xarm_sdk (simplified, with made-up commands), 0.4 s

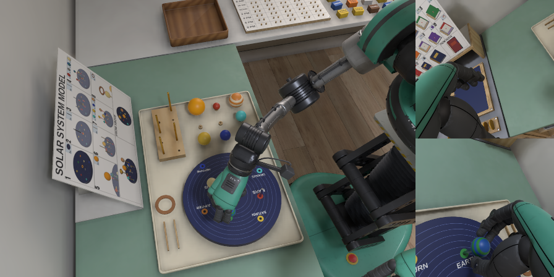R 571 -24 86, 0 0 -100, 81 59 0, 28, tips 15 25 124, 24 68 125, 7 68 126, -10 42 59, -22 41 54. L 404 252 320, 0 -1 -100, -100 -1 0, 96, tips 15 12 123, 21 -106 124, 4 -106 125, -12 -107 122, -28 -104 102. Base. Camera 717 257 911, -17 -52 -84, -94 34 -2
right.set_servo_cartesian([571.3, -23.5, 86.5, 179.9, 0.1, 126.0])
right.set_gripper_position(248)
right.move_thumb(14.8, 24.9, 124.3)
right.move_index(23.8, 68.2, 125.3)
right.move_middle(6.6, 67.7, 125.6)
right.move_ring(-10.4, 42.0, 59.3)
right.move_little(-21.9, 41.0, 53.8)
left.set_servo_cartesian([403.7, 251.7, 320.0, -179.9, -0.3, -89.4])
left.set_gripper_position(850)
left.move_thumb(15.1, 12.0, 123.1)
left.move_index(21.1, -105.7, 124.2)
left.move_middle(4.0, -106.2, 125.3)
left.move_ring(-12.5, -106.9, 121.5)
left.move_little(-28.1, -104.4, 102.2)
base.move(0.0, 0.0, 0.0)

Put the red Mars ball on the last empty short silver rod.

right.set_servo_cartesian([571.3, -23.7, 86.3, 180.0, 0.1, 126.0])
right.set_gripper_position(354)
right.move_thumb(14.8, 19.2, 124.3)
right.move_index(23.8, 73.9, 125.2)
right.move_middle(6.6, 74.5, 125.6)
right.move_ring(-10.4, 41.9, 61.8)
right.move_little(-20.9, 39.5, 57.3)
left.set_servo_cartesian([403.9, 251.6, 320.0, -179.9, -0.3, -89.4])
